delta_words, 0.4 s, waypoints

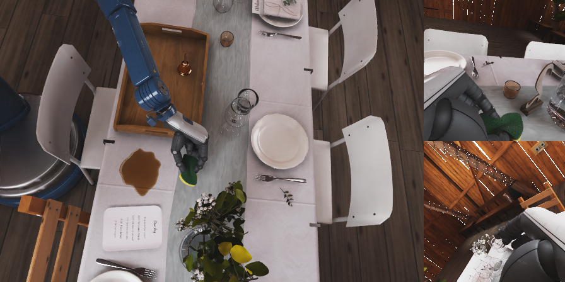R -371 699 -73, 98 17 13, 13 -1 -99, 136, tips 21 -15 175, 30 148 177, 6 149 178, -18 150 173, -40 147 146. L 53 1018 275, 2 72 -70, -100 1 -2, 8, tips 24 -45 176, 22 -84 177, 9 -64 88, -15 -61 80, -31 -59 72. Camera 1101, 12 93 34, 99 -12 0

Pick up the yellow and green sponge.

R right 1 L left 20 near 9 ccw 18 close 8t501475491i504523491m500500500r500499500l501500500
